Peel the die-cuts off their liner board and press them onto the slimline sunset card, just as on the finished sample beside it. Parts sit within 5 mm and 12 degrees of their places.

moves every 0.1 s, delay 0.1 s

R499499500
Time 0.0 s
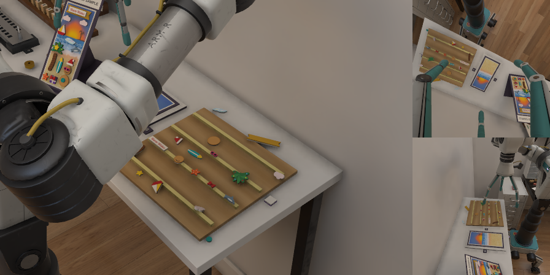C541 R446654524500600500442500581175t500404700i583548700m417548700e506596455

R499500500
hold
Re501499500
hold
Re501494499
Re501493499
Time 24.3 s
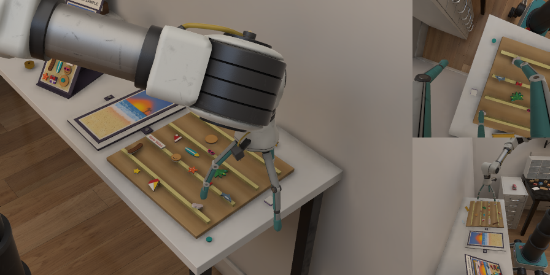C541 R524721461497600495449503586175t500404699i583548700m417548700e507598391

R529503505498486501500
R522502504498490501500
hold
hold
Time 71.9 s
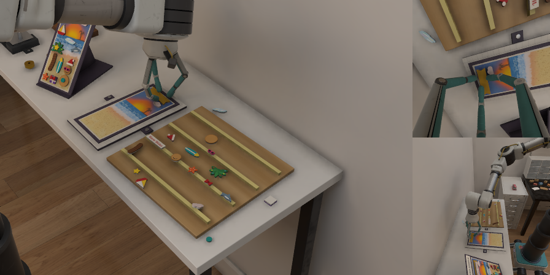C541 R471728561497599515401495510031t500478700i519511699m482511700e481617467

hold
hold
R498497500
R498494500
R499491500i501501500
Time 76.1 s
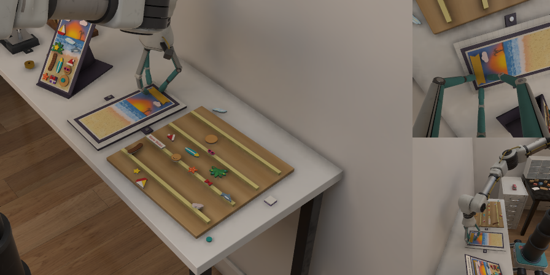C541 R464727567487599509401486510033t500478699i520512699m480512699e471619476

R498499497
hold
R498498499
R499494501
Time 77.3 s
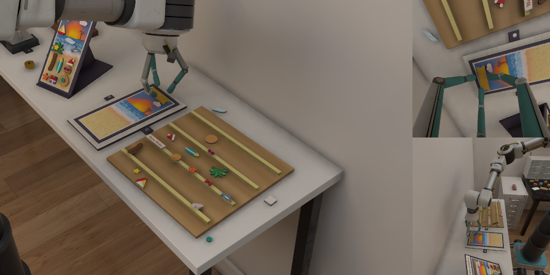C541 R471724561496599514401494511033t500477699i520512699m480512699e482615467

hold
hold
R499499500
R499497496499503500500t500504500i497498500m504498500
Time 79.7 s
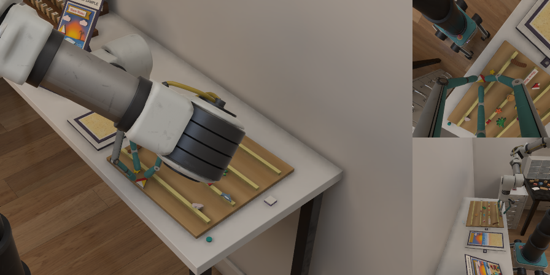C541 R463723481500600499568501573021t500483700i514509699m485508700e497629400

hold
R500507500
R501514501
R501517500
R500513501
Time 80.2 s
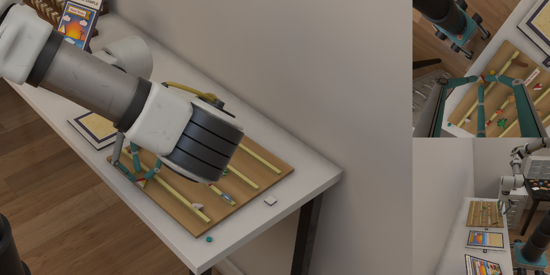C541 R464726481500600499568501573021t500483700i514509699m485508700e496630400

R500508500
R499504500
hold
hold
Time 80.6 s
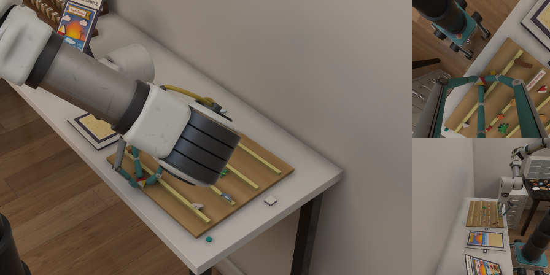C541 R464728481500600499568501573021t500483700i514509699m485508700e495631400

hold
Rt500506500i496497500m504498500
hold
Rt500506500i496497500m505497500
Rt500503499i497498499m503498499
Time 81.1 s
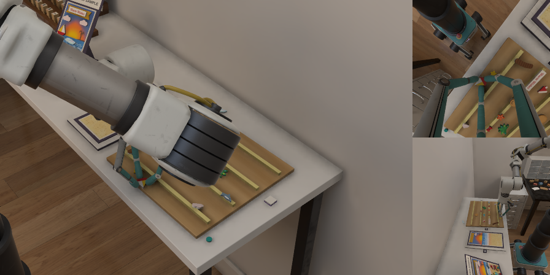C541 R464728481500600499568501573016t500487701i512507700m487508700e495631400

Rt500508497i490494496m510494496
hold
hold
Rt500507498
Rt500506498i492496497m509495497
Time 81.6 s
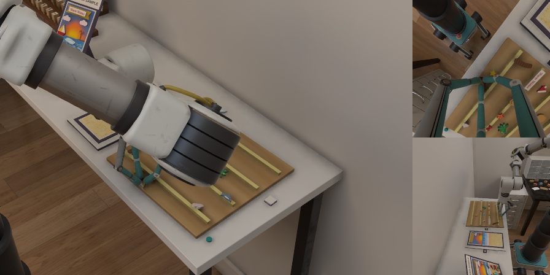C541 R464728481500600499568501573007t500492698i509505698m490506699e495631400

Rt500507498i491495497m510495497
Rt500508497i489494496m511494496
Rt500509497i488493495m513493495
Rt500510496i486492494m514492494
R499499500t500511496i485492494m515491494
R499496500
R499492500
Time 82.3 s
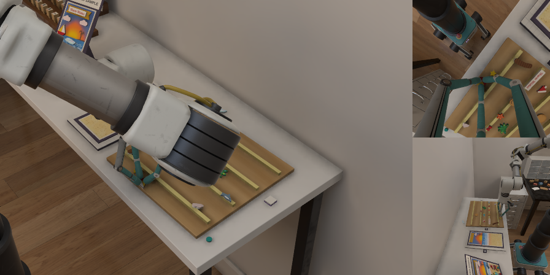C541 R464728481500600499568501573007t500492698i509505698m490506699e495631400

R498488501501499500500
R497485507501495500500
R496485516500488500500
R493487535500475500500e507491537
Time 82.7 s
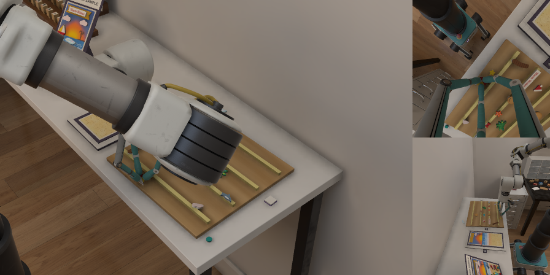C541 R464724483500600500565500576007t500492698i509505698m490506699e496629401

R490490551500463500500e506490556
R487493564500453500500e503488569
R485494570500449499500e499486574
R485496572500447499500
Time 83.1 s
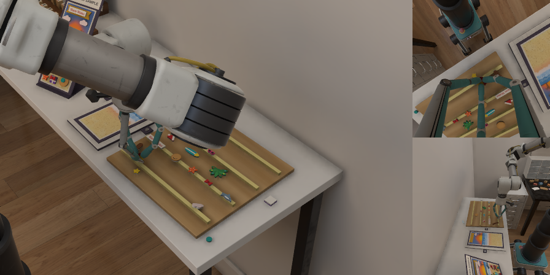C541 R460722501500600500525500597007t500492698i509505698m490506699e498626421

R485497573500446499500
R485498573500445500500
R485498573500445500500
R485499573500445500500
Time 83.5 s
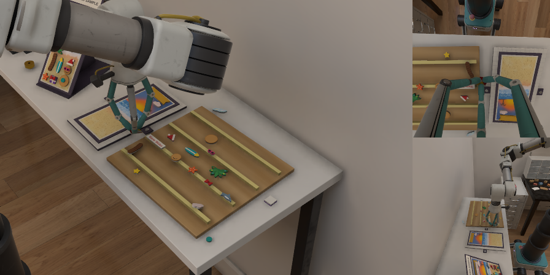C541 R456722524500600499466501594007t500492698i509505698m490506699e493621445

R485500573501446500500
R485501572501447500500e462486564
R486502568501449500500e458489560
R488504555501458500500e462493547
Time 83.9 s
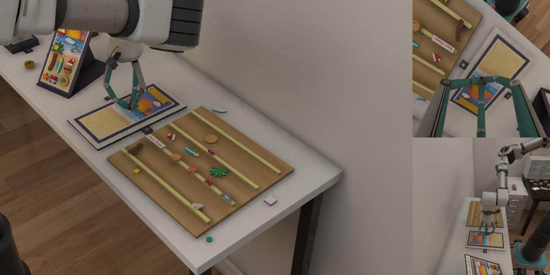C541 R452722547500600499419500559007t500492698i509505698m490506699e481617467

R491505539501470500500
R494504522501482500500
hold
R499500503
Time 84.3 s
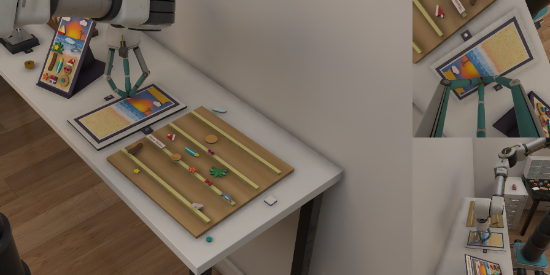C541 R450724557500600500407500536007t500492698i509505698m490506699e473617475

hold
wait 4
R499500499
hold
hold
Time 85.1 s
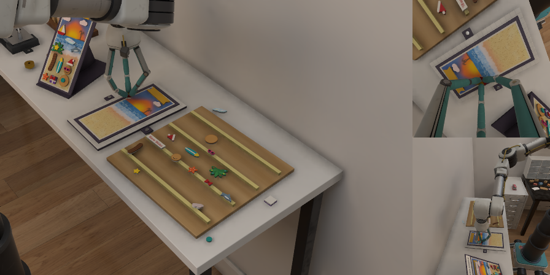C541 R450724557500600500406500535007t500492698i509505698m490506699e473617475

R500502500
R501504500
R502506500
R501506500
R501506500
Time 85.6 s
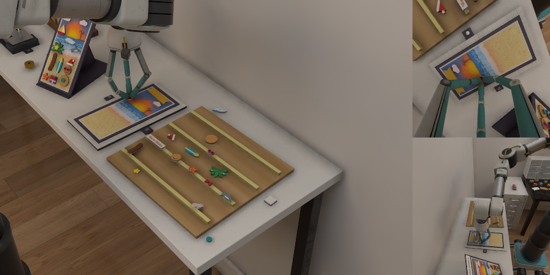C541 R451726557500600500406500535007t500492698i509505698m490506699e473618475

R500505500
R499504500
hold
R498501500t500506498i490494496m511494496
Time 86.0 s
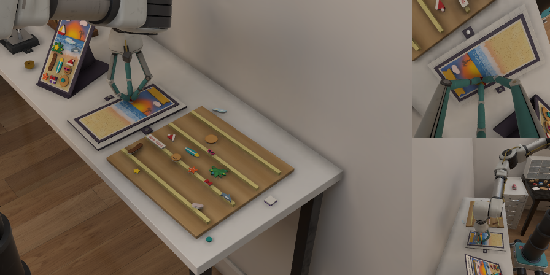C541 R451728557500600500406500535007t500492698i509505698m490506699e472619475

Rt500498500i498499499m502499499
Rt500492501i504503501m496502501
Rt500491501i505504501m495503501
Ri506504501
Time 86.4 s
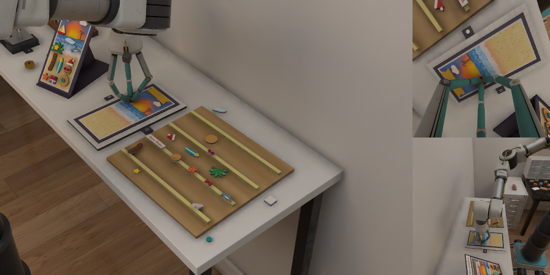C541 R451728557500600500406500535012t500487699i510506699m489506699e472619475

Rt500498500
R499497500i501500500
R499494500t500501500
R499491500
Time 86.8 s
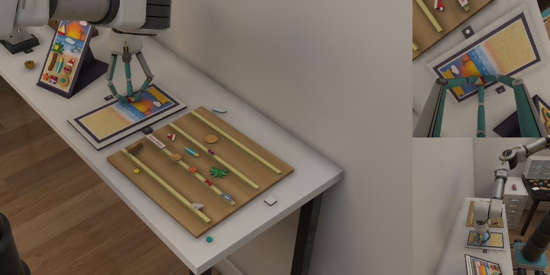C541 R451728557500600500406500535021t500483699i515508699m486508699e472619475

R499489499
R499491500
hold
R499497500
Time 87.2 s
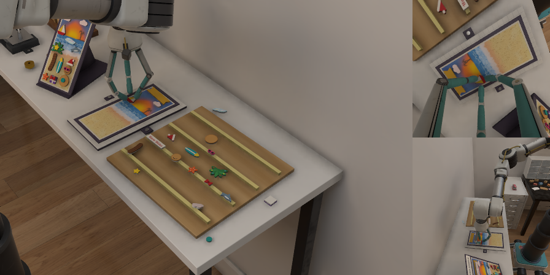C541 R451725557500600500406500535020t500484699i515508699m486508699e473617474

hold
hold
R503499503501500495500t500497500i502502500m498501500
R506499505502500490500
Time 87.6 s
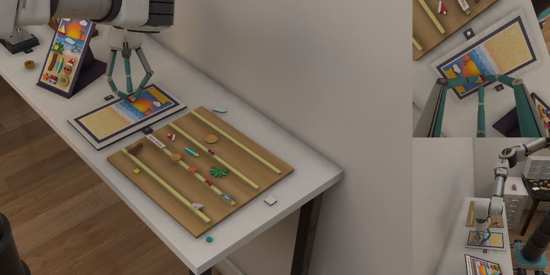C541 R451725557501600500406501535021t500483699i515508699m485509700e473617474

R508500507502500487500i502501500
R508500507502500487500
R506502505
R503505502501500495500
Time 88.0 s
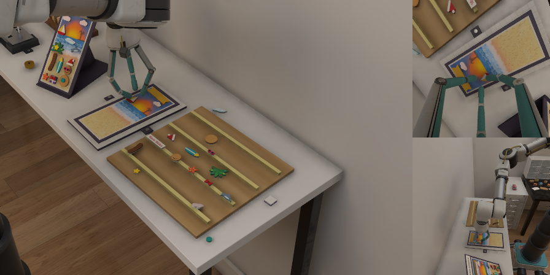C541 R455725559514599502407512535025t500481699i517509699m484509700e471617477

R500505500
R499504500
R499502500
R499501500
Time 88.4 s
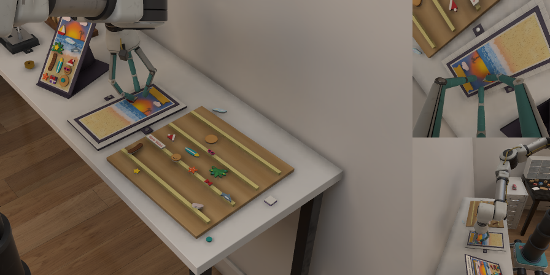C541 R455727560515599503407513535025t500481699i517509699m484509700e470618477

hold
R499500500
hold
R499500500
hold
R499501500
Ri500501501
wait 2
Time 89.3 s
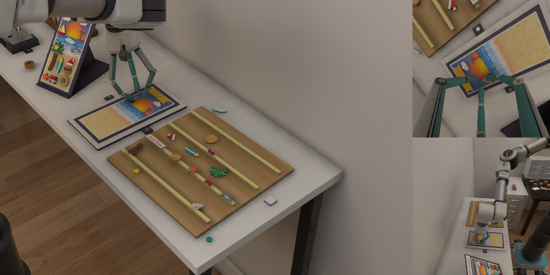C541 R455727560515599503407513535025t500481699i516509699m484509700e470618477

R499498500
R500496499i501502501
R505495498
R509496497i501501500
R509499497e505495498
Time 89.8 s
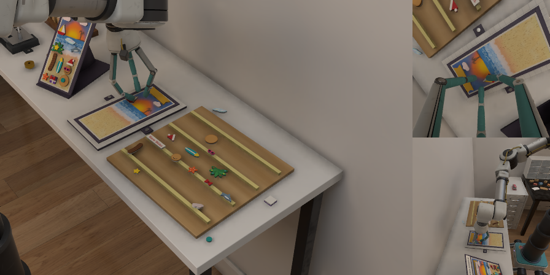C541 R457726559515599503407513535026t500481699i517511700m484509700e471617476

R505502498i500499499e501498500
R502504499
hold
R498502500
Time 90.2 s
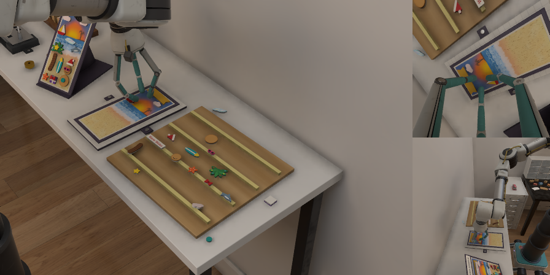C541 R458727559515599503407513535026t500481699i517510699m484509700e471617476

R497500501
R496500501
R496499501
hold
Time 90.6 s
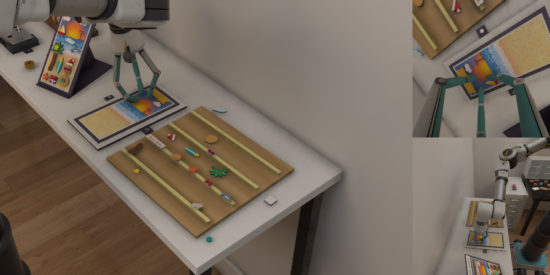C541 R458727559515599503407513535025t500481699i517509699m484509700e471617476

hold
R500494499i500501501
R500489499
R495489497499500505500
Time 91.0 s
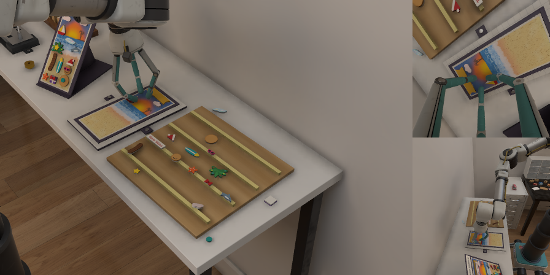C541 R458726559515599503407513535026t500481699i517510700m484509700e471617476

R487493496498500510500
R482497495498500512500
R482498496498501512500
R486499498
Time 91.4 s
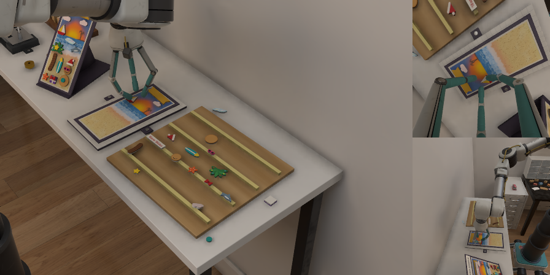C541 R453725557504600501406504535026t500481699i517510700m484509700e473617475

R492499499499500505500
hold
hold
hold
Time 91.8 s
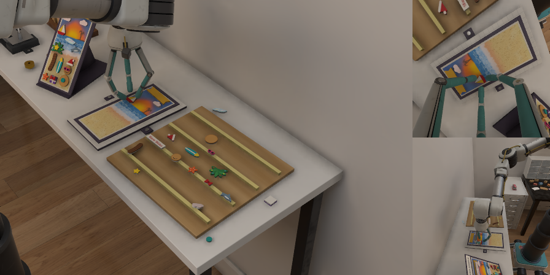C541 R451725557500600500406500535026t500481699i517510700m484509700e473617474

hold
R507495499500498500500t500501500i497498499m502499499
R517492498500495500500t500505498i492495497m508496497
R537490496500490499500t500501500i498498499m501499500
R554492493499485500500t500504499i495497498m505497499
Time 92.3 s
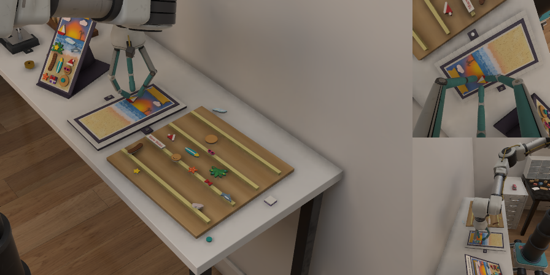C541 R456723557500600500405500531016t500484698i512507698m489507698e475616473

R567494491499481500500t500499502i503502502m497502502e518488489
R574495490499478500500t500501500i498499500m502499500e517489489
R577497490500477500500t500498501i503502502m497502501e514491490
R578499490500477500500
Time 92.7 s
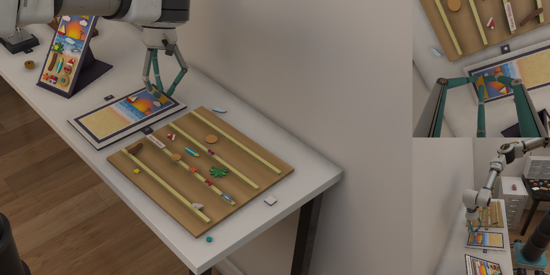C541 R478722554500600499400500509017t500484699i512507699m488507699e481612469

R577501491500478500500
R573503491500479500500
R558506492500483499500
R541507494500487499500
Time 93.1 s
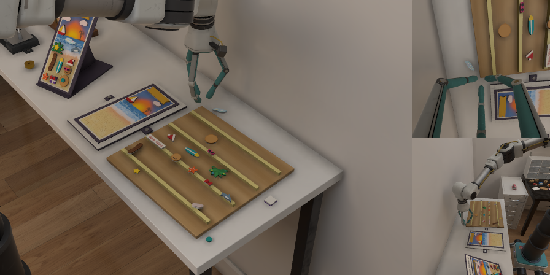C541 R502723551499600499401499486021t500483700i514508700m486508699e481613469

R522505496500492499500
hold
hold
R500499499
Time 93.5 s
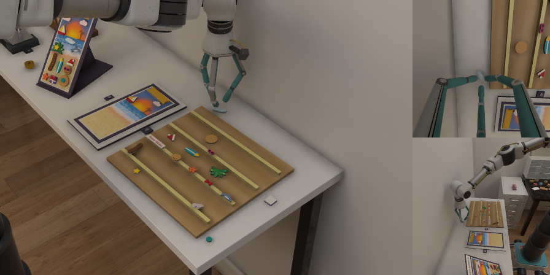C541 R508725550500600499402499479021t500483700i514508700m486508699e479614471

hold
hold
R499504499
R500508499
R501513500501500500500
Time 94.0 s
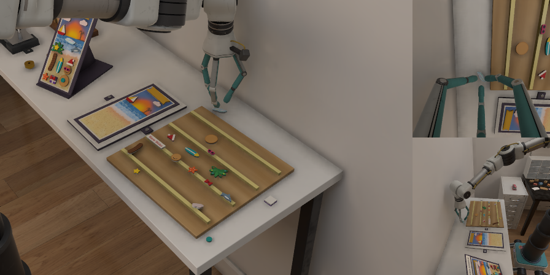C541 R509726550500600499402500479021t500483700i514508700m486508699e478615472

R501513500
R500513499
R499510499
R498506499
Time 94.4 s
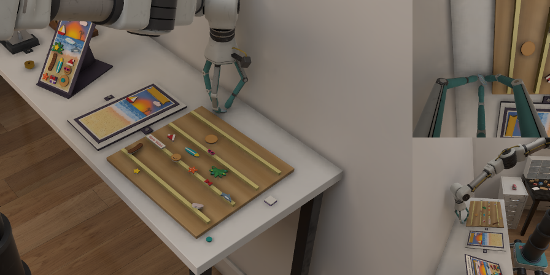C541 R509730550499600500402500479021t500483700i514508700m486508699e473619474

R498503499
hold
hold
hold
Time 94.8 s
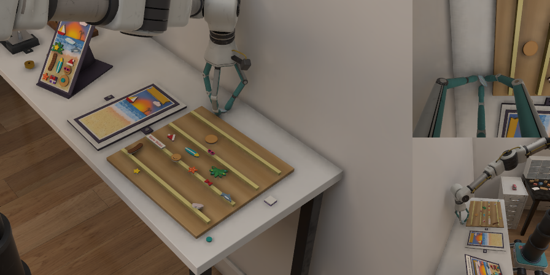C541 R509731550500600500402500479021t500483700i514508700m486508699e471619475

Rt500503500i498498500m502499500
Rt500505500i496497500m504498500
Rt500505500
Rt500505500i496498500m504498500
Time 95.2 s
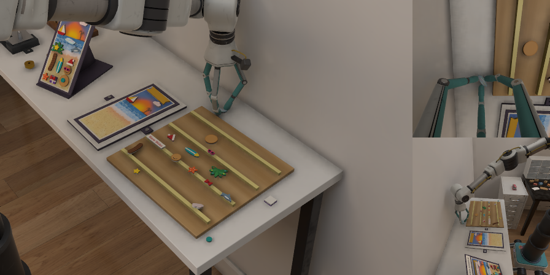C541 R509731550500600500402500479014t500487700i513507700m489507699e471619476

Rt500501500i499500500m504498500
Rt500503498i495497498m504497498
Rt500505498i492496497m506497497
Ri491496497
Rt500505499i492496498m505498499
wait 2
Rm504499499
hold
R499498498
R499496498
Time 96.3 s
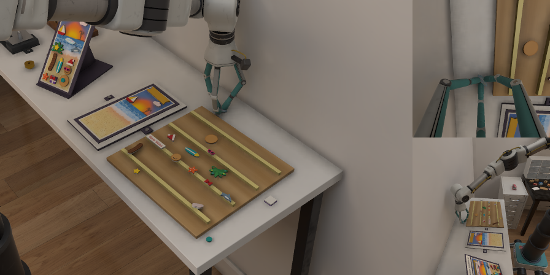C541 R509731550500600500402500479008t500491698i512507699m492503698e471619475

R499491498
R498487499
R494482499500502500500t500501500i496497499m503500499
R487480499500504500500m502500499e523483486
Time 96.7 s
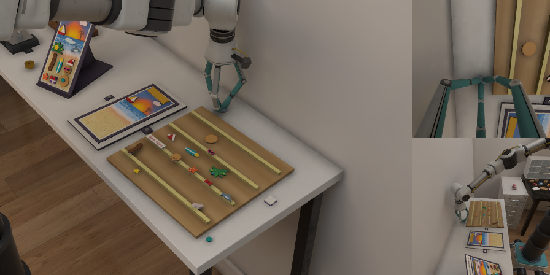C541 R509729550500600500402500479005t500492698i510506699m493503698e475617472

R472480498500509500500e527482482
R454483497500516500500
R437487496500521500500i495498498
R427491496500525500500
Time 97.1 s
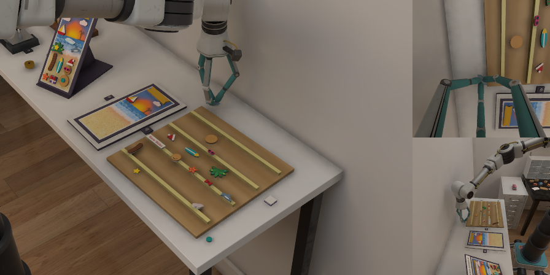C541 R500723550500600500400500490005t500492698i510505699m493503698e484612466

R423494496500527500500
R421498496500528501500m502500499e499503500
R422500496500528501500i495497498
R423502496500527501500
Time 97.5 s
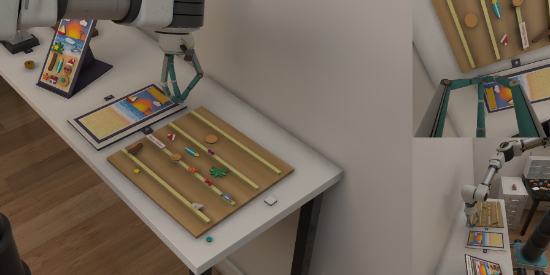C541 R477722549501600500402500519005t500492698i510505699m493503698e485612465

R432503497500524500500t500502499m503499499
R448505498500518500500
R466504499499512500500
R482503499
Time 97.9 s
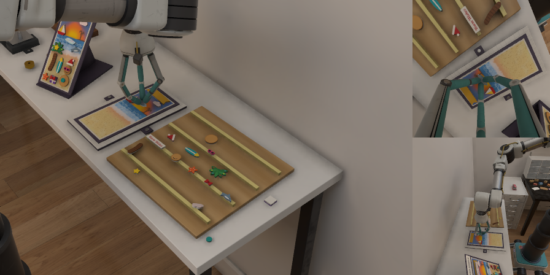C541 R456723548501600500410500543004t500492698i510505699m494503697e482616467

R492501500500503501500
hold
hold
hold
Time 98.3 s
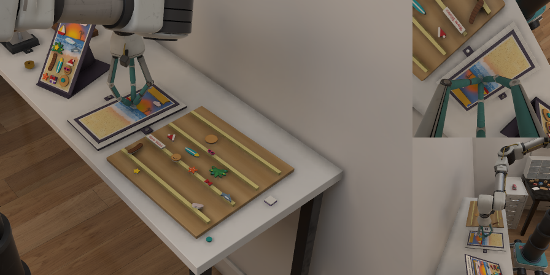C541 R454724548500600500411500546004t500492698i510505699m494503697e481617467

R499501501500502500500
R500504501499504500500
R501506502499506500500
R502507502499506500500
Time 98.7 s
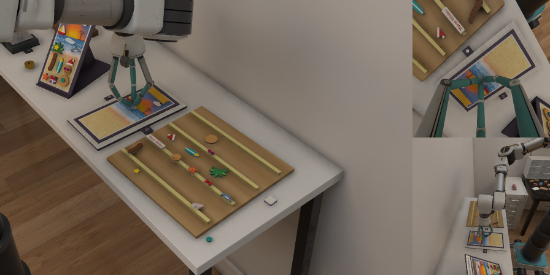C541 R454725548500600500412500548004t500492698i510505699m494503697e480618467

R501507501
R500506501
R499504500
hold
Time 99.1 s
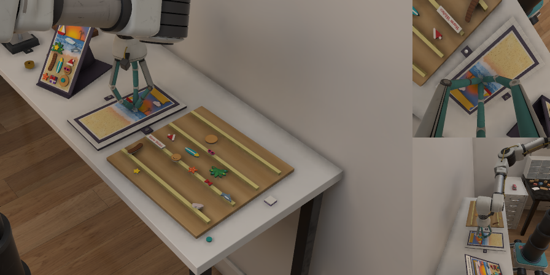C541 R454727548499600499415500552004t500492698i510505699m494503697e479619468

R499501500t500499500i497498498m500501500
Rt500495501i501501500m496504502
Rt500492501i504502500m493505502
Rt500493501i505503501m493505502
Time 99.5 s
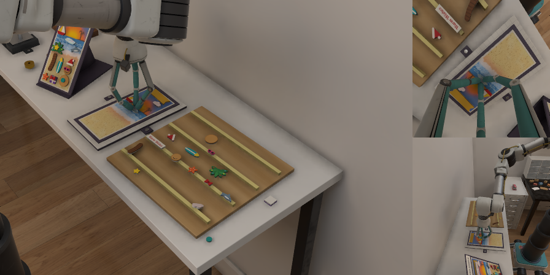C541 R455728548499600499415500552008t500489699i510505699m492505698e479619467

Ri503502501
hold
R499497500
R499494500
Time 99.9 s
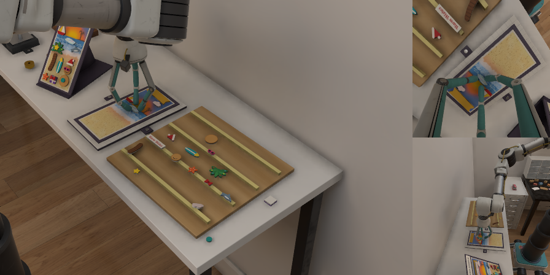C541 R454728548500600499415500552019t500484699i514508700m486508700e479619467

R499490500
R499489500
R499491500
hold
